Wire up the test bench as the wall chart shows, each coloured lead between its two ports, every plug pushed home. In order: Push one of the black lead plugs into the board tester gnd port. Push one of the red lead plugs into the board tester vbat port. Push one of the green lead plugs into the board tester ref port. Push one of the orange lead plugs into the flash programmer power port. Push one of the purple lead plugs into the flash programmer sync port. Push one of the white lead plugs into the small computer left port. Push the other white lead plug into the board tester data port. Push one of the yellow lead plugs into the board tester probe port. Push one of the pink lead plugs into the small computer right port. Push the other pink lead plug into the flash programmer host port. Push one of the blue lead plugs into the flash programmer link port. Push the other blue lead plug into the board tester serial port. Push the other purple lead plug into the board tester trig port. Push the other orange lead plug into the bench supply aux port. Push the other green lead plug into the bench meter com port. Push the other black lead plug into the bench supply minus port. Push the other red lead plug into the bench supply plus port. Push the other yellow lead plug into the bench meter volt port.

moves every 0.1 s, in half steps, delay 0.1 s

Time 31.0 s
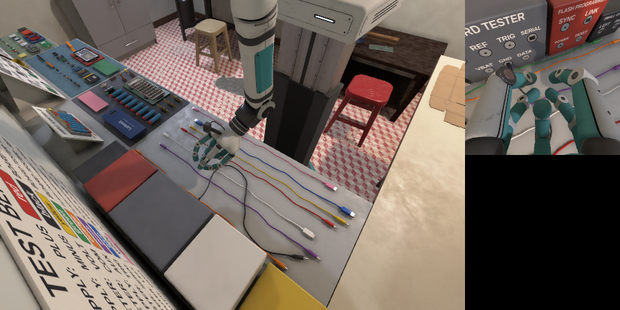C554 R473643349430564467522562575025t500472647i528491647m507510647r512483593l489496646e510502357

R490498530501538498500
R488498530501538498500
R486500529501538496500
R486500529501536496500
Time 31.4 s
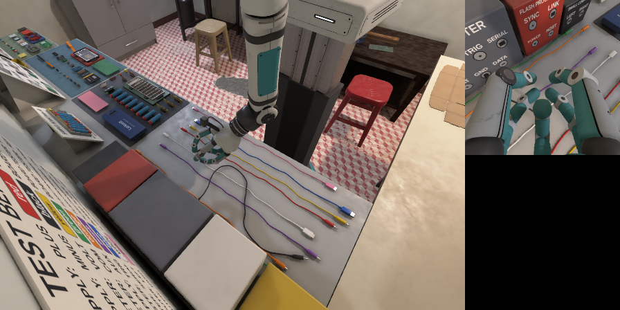C554 R470643355425565487542562566025t500472647i528491647m507510647r512483593l489496646e513500355

R486500529501536498500
R485500531501538498500
R483502530501538498500
R483502530501536498500
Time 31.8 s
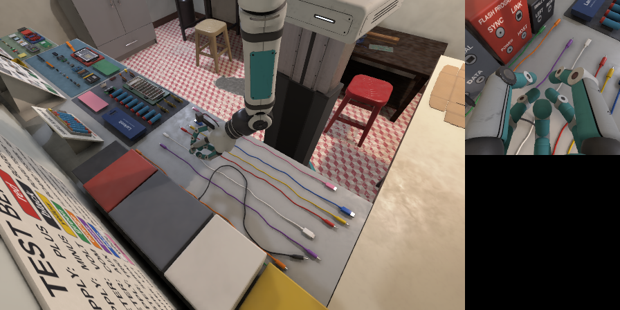C554 R467643362426567508560560552025t500472647i528491647m507510647r512483593l489496646e513499356

R485502531501536498500
R485502531499538497500
R485502531499538497500
R483502530499536497500
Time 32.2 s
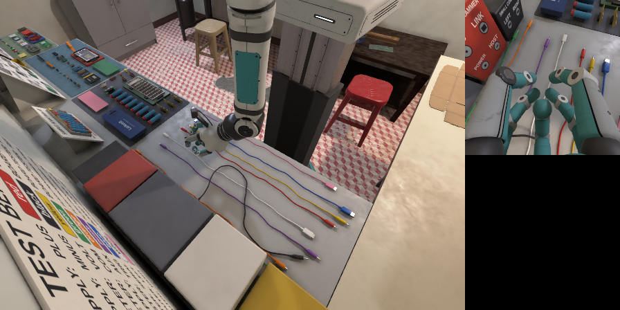C554 R464644369432568528573559534025t500472647i528491647m507510647r512483593l489496646e510500357

R484504528499536497500
R485506531499538497500
R486508529499538497500
R486510529498536499500
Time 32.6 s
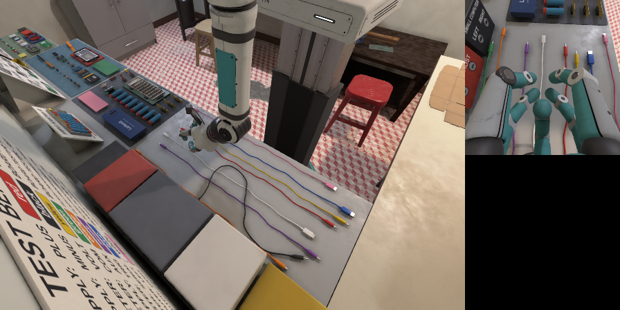C554 R461645375443569544580558512025t500472647i528491647m507510647r512483593l489496646e504501360

R486514529498534499500
R488516530499530497500
R488514528499524497500
R491512525500520500500
